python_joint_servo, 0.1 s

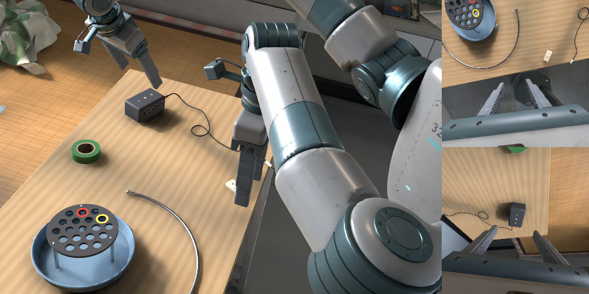R joints -32 118 14 93 107 -98 -12, 413 -643 126, -46 -20 -87, 39 -92 0, 100. L joints 101 -9 -80 99 -76 97 -118, 395 -182 170, -2 2 -100, -75 -66 0, 60. Torso joints 586. Camera 793 316 755, -43 -65 -63, -88 47 12
right.servo_j([-0.554, 2.062, 0.237, 1.624, 1.872, -1.711, -0.218])
right.gripper.move(0.100)
left.servo_j([1.765, -0.157, -1.395, 1.730, -1.334, 1.691, -2.067])
left.gripper.move(0.060)
torso.move(0.586)

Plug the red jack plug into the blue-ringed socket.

right.servo_j([-0.526, 2.081, 0.240, 1.607, 1.891, -1.751, -0.235])
left.servo_j([1.765, -0.158, -1.396, 1.728, -1.335, 1.692, -2.068])
